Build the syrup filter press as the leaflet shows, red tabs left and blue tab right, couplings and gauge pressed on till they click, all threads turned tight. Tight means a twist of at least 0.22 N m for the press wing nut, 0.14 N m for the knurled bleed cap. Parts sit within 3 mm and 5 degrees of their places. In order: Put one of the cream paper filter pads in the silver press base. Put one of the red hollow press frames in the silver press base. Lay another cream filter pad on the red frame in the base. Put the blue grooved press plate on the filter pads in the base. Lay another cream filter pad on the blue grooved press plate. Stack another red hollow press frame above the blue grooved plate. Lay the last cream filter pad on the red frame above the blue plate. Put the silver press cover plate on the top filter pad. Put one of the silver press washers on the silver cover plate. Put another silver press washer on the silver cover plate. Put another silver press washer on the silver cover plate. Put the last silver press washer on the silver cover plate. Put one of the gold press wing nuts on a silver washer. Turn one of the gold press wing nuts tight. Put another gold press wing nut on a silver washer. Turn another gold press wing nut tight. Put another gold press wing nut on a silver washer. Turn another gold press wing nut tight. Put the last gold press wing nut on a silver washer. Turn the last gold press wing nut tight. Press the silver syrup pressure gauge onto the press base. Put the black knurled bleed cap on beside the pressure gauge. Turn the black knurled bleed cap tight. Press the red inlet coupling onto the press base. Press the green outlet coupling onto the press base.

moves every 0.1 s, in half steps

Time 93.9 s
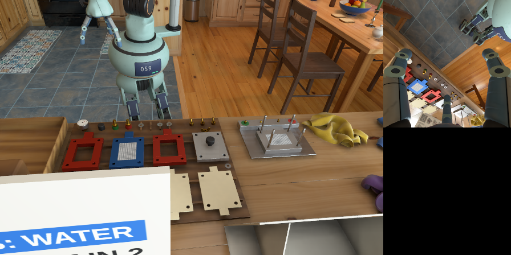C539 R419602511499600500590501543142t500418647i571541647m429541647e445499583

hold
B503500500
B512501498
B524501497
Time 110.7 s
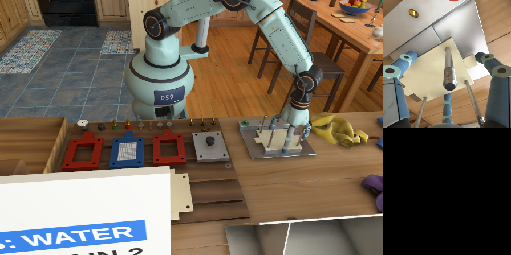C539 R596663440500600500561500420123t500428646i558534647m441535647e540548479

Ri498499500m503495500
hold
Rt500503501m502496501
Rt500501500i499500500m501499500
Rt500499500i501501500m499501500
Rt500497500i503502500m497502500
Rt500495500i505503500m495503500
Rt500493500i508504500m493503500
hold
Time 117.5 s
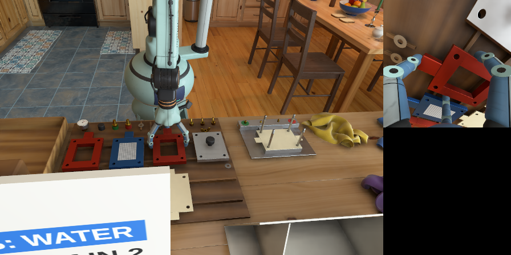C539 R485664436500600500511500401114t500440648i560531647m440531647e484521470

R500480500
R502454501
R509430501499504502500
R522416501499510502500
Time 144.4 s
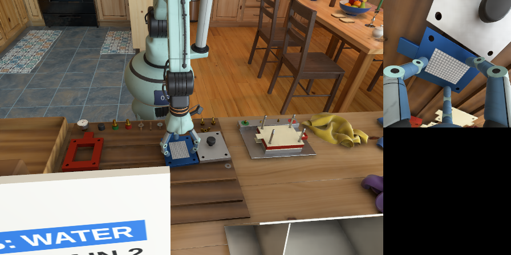C539 R495660422500600500520500402084t500450646i543525647m457525647e489524468

R500506503
R502510501
R502508501
hold
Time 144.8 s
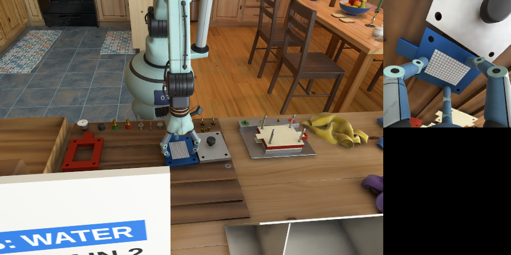C539 R495661422500600500520500402084t500450646i543525647m457524646e489524467

R500504500500500500500
hold
hold
R490504500
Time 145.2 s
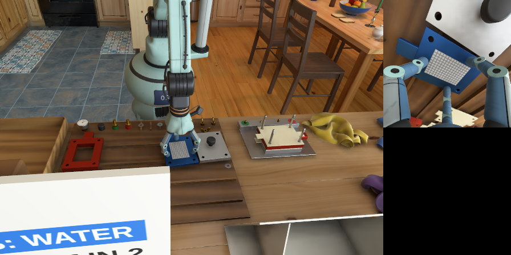C539 R495661422500600499520499402084t500450646i544525646m458524646e489524467

R480504500
R473504500m498501501
R471504499
R474504499m497501501
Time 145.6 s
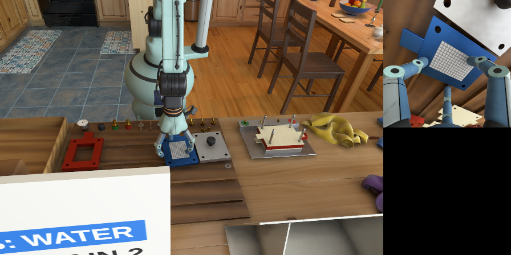C539 R490661422500600500521499402086t500450646i545525646m457526647e487524467

R478504499m499500500
R487502501i497499500
hold
R497496500i496499500
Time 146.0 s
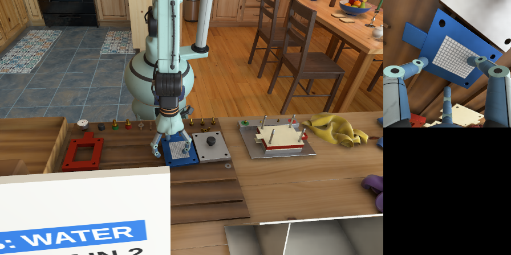C539 R487661422501600500521500402086t500450646i545525646m456526647e485524467

R497490500i496499501m500499500
R498478499i499500500
R500470500
R500478500i501500500
